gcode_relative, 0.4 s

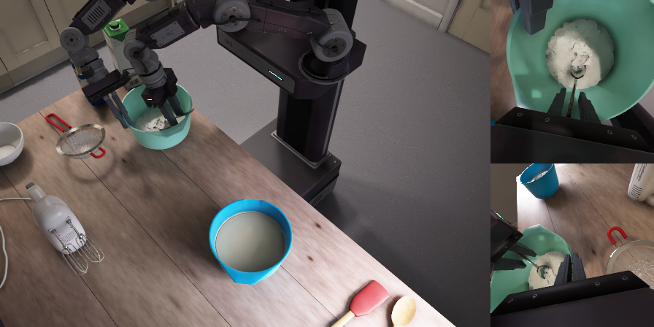R 563 -110 100, 1 65 -76, 98 -17 -14, 5. L 438 -43 83, -15 21 -97, -88 -48 3, 30. Camera 880 734 1041, -40 -43 -81, -73 68 0

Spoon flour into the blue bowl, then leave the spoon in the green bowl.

T1 G91 G1 X0.0 Y0.0 Z0.0 A0.0 B0.0 C0.0 S0.2
T2 G91 G1 X-0.3 Y1.2 Z0.4 A0.3 B0.4 C0.0 S30.0
